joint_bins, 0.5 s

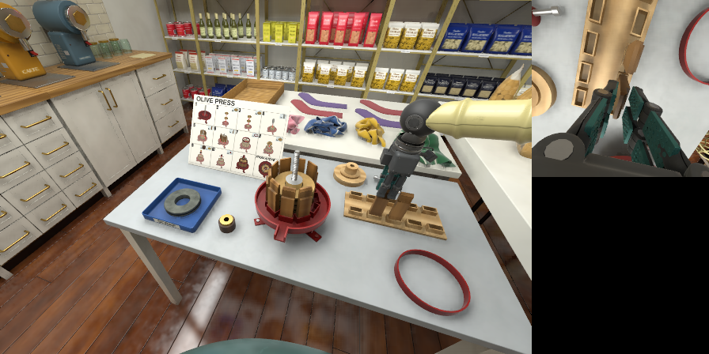R joints 130 48 48 112 -69 -73 -32, 678 -257 896, -1 0 -100, -99 13 1, 19. Torso joints 495. Head 11 40. Camera 134 15 1353, 75 14 -64, 19 -98 0

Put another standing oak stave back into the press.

131 129 132 127 131 122 125 0 127 128 128
